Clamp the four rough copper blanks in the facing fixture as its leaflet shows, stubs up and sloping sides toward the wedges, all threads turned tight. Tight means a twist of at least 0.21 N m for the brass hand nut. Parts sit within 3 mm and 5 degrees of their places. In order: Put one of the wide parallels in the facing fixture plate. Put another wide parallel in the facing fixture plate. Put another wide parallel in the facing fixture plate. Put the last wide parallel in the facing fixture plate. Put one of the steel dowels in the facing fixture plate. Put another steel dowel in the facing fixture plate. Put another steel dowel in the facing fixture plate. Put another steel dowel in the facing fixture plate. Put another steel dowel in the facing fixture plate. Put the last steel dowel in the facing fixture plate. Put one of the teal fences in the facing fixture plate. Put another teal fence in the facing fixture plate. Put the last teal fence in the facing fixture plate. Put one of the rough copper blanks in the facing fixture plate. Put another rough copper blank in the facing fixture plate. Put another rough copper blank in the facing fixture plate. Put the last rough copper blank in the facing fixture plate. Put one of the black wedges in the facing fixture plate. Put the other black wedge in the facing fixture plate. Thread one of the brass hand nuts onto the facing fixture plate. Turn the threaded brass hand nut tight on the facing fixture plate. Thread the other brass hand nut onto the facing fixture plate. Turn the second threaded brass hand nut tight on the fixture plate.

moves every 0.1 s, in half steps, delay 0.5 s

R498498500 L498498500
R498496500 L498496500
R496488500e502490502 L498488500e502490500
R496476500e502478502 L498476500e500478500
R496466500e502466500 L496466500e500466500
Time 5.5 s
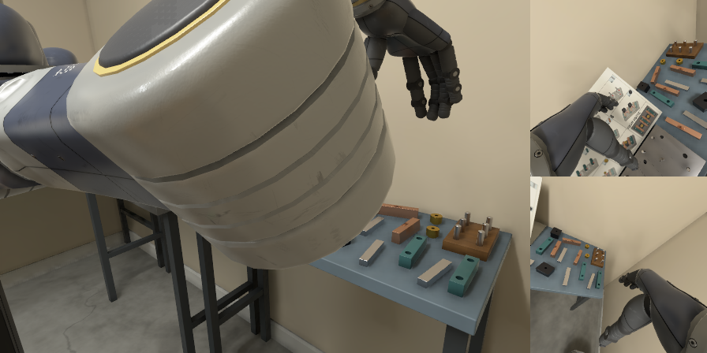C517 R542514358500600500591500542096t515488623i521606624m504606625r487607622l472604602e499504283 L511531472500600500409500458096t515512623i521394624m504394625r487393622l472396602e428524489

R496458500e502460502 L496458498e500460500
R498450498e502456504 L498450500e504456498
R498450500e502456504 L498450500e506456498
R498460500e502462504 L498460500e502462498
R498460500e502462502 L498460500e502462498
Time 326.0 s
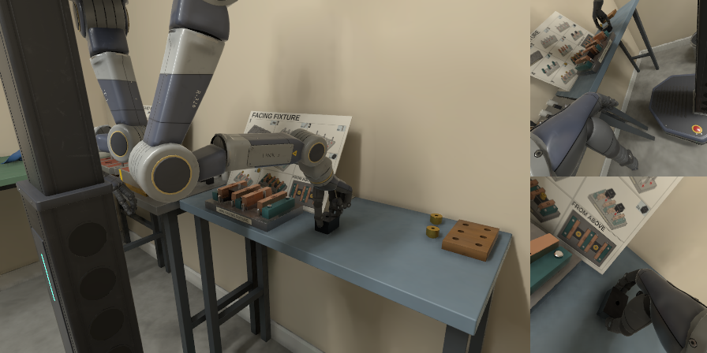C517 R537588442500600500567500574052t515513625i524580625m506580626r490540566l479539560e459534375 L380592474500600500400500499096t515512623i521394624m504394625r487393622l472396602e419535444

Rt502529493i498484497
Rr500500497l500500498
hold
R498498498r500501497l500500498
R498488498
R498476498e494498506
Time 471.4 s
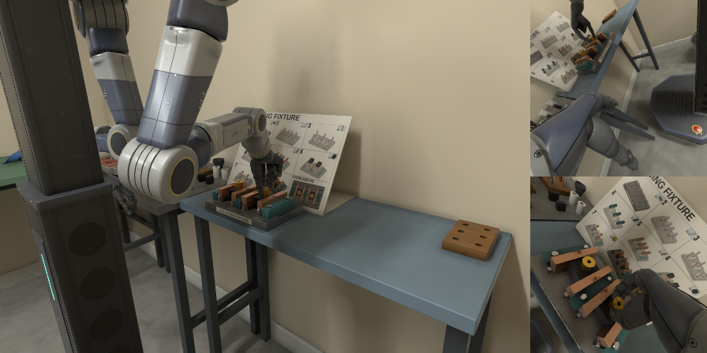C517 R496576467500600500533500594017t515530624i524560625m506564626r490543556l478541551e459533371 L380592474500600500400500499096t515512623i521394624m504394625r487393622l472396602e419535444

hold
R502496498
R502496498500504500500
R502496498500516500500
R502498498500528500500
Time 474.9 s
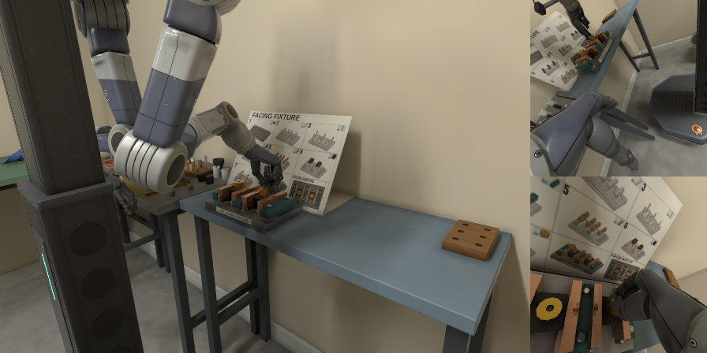C517 R498575468501600501594498534000t529552618i521556625m503554624r490543556l478541551e452532382 L381592474500600500400500499096t515512623i521394624m504394625r487393622l472396602e419535444

R491506487496496502500t482464505m501507500r500500502l500500502
R497506490498496502500t483472500m500502500r500500501
R500502496500496502500t497498500r500500501
R500502498500490500500t503509500m500499500l500500501
R496502500498460500500t505513501
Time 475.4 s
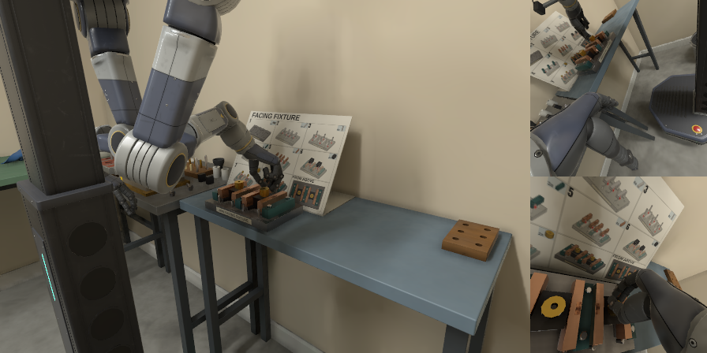C517 R497575469501600502593498536006t528545619i523567626m505566625r490540563l479540557e452532382 L380592474500600500400500499096t515512623i521394624m504394625r487393622l472396602e419535444

R496500498498430502500
R498498496500416502500l501500501
R500498496502414500500
R502500496502414500500
R500500498500420500500
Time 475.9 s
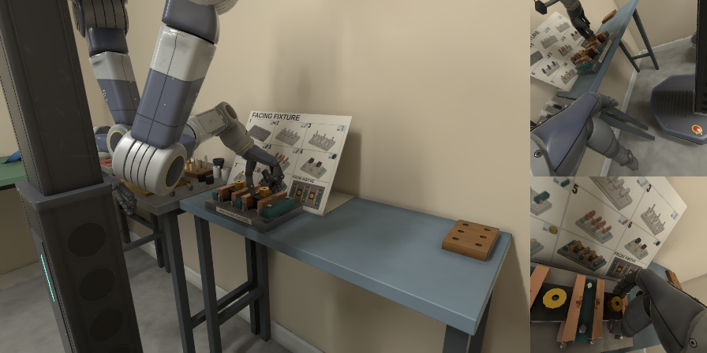C517 R496576467500600500591500541042t511514624i523571625m506572625r490540566l478540559e453532380 L380592474500600500400500499096t515512623i521394624m504394625r487393622l472396602e419535444

R500496500502450500500
hold
R498500498500498500500
hold
Rt501505500i500497500m500496500
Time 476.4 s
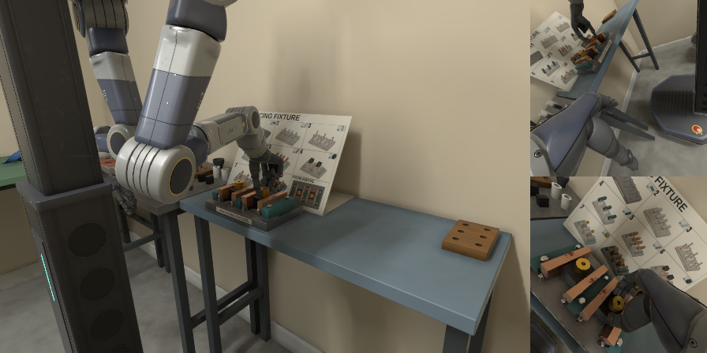C517 R496576467500600499538501592034t514522625i523571625m506572625r490540566l479539560e459533371 L380592474500600500400500499096t515512623i521394624m504394625r487393622l472396602e419535444

R500500498500502500500t501506500i500496500m500495500
R498500498500504500500t500506500i500496500
R498500500500506500500t500505500i500496500m500495500
R498500500500506500500t500505500i500496500m500498500
R498500498500506500500t500500499i500496500m500501500
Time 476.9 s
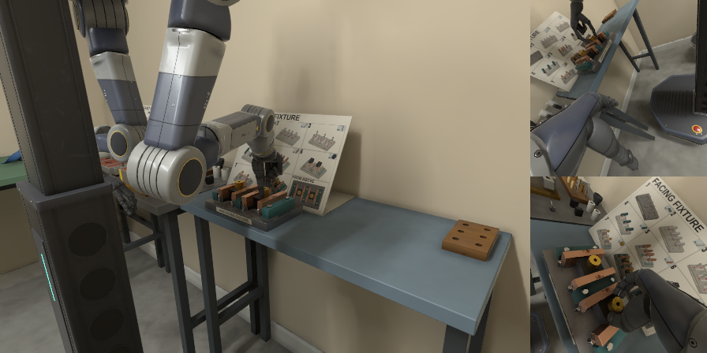C517 R496576467500600500517500599034t514522625i523571625m506572625r490540566l479539560e462534371 L380592474500600500400500499096t515512623i521394624m504394625r487393622l472396602e419535444

R500500498500504500500i500496500
R500500500500504500500t501503499i500501500m500499499
R500500500500504500500t502515497i499496499m500493498r500500499l500500499
R500500498500504500500t502523494i499493498m500490497r500500497l500500497
Rt502518495i499494498m500492498
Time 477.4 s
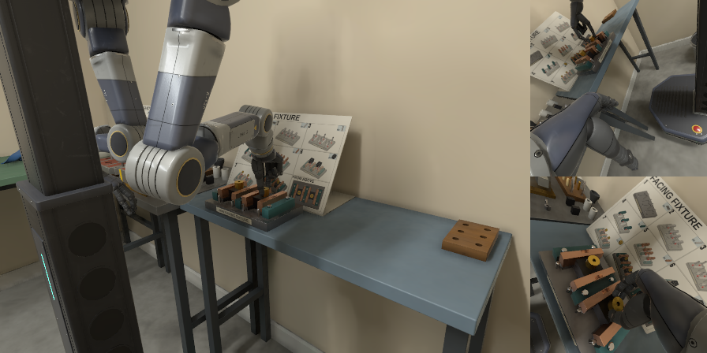C517 R496576467500600500521500598023t515528625i523565625m506566626r490540566l479539560e461534371 L380592474500600500400500499096t515512623i521394624m504394625r487393622l472396602e419535444

Rt502519494i499492497m500491496r500500497l501500497
Rt503522493i499491497m499488496r500500497l501500498
R500498500500502500500t503524492i499490497l500500498
R500498500500512500500t503526490m499487495r500500497l500500498
R502498502500524500500t504529489i498489496m500486494l500500498
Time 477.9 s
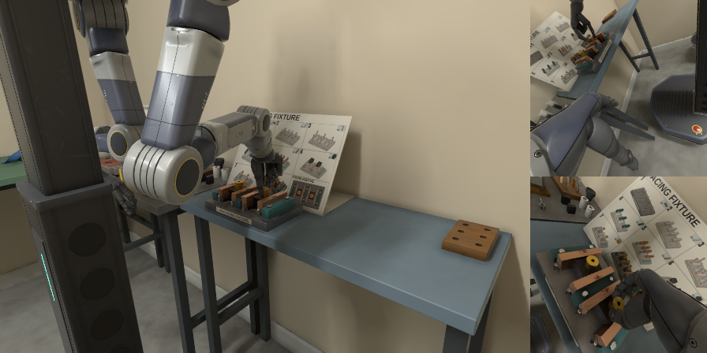C517 R496576467500600500525500597020t514530624i523563625m506567625r490540565l479540558e461533371 L380592474500600500400500499096t515512623i521394624m504394625r487393622l472396602e419535444

R502498502500530500500t504530488m500485494r500501497l500501498e482496503
R502498502502532500500t505532486i497488495m500484493l500501498
R504498500500532498500m500482493l500501498
R506498500500528498500m500482492r499501498
R508498498502518500500t503530487l500501499
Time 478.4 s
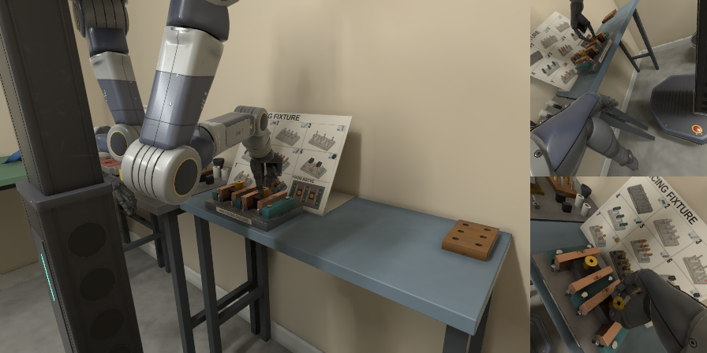C517 R495576467500600500531500595018t514530624i524561625m505566625r490540560l479540554e460533371 L380592474500600500400500499096t515512623i521394624m504394625r487393622l472396602e419535444

hold
Rt505530487i498491497m498481492r500502499
hold
R508498498500504498500
R510498497498514498500
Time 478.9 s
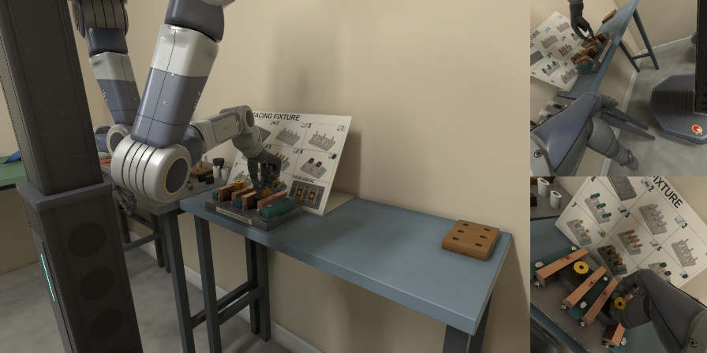C517 R495576468500600500555500584015t514533624i523558624m507567625r490541557l478541551e456532372 L380592474500600500400500499096t515512623i521394624m504394625r487393622l472396602e419535444

R510498497500524500500
R512498495500528500500
R512498495500528500500
R514498493500520498500i499493497m500480491
R514498493
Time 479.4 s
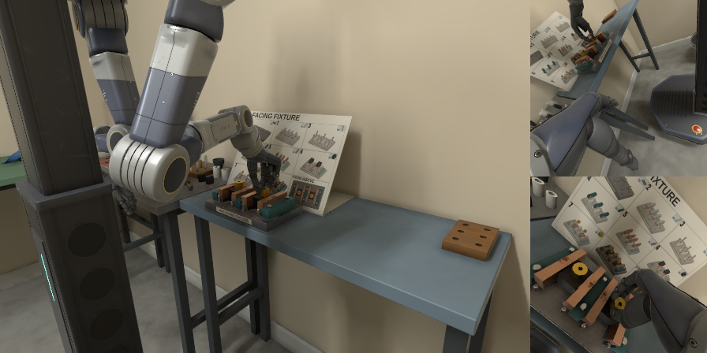C517 R495576468500600500557500582015t514533624i523558624m505567625r490543556l478542551e456532372 L380592474500600500400500499096t515512623i521394624m504394625r487393622l472396602e419535444

hold
Rt509530487i498494498
Rt507523491i498496498m498484493
Rt502508498i499498499m499494498
Rt500499500i500501500m500501500
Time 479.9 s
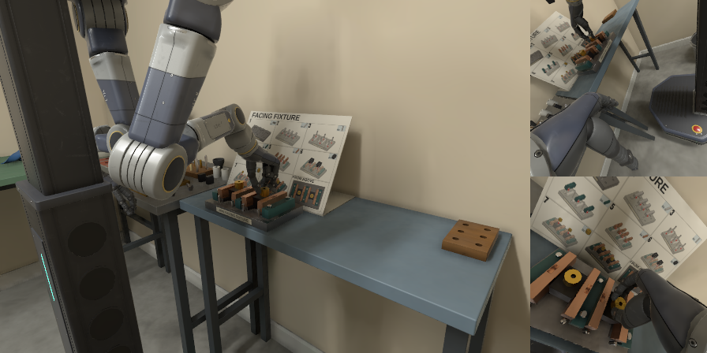C517 R495576468500600501572500570014t511533624i524556623m507567626r490543556l478542551e455532373 L380592474500600500400500499096t515512623i521394624m504394625r487393622l472396602e419535444

Rt500498500i500502500m501502500
Rt500498500i500503500m501503500
Rt499498499i500502499m500505500
Rt501490500i500511501m500509500r500498504l501498502
Rt502489500i500514501m499505500r500499504l501497503
Rt503492500i499512501m499501500r500498507l500499504
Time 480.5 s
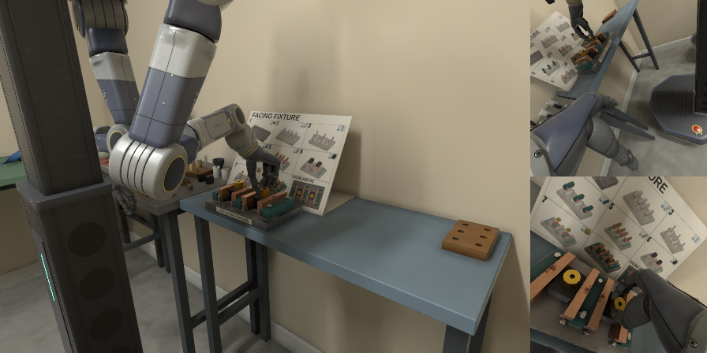C517 R495576468500600501572499569019t512530624i524559624m507568626r490543556l478542551e455532374 L380592474500600500400500499096t515512623i521394624m504394625r487393622l472396602e419535444

Rt502498500i499504500l500499503
Rt501501500r500500504
Rr500500502l500500502
Rr500500502l500500502
hold
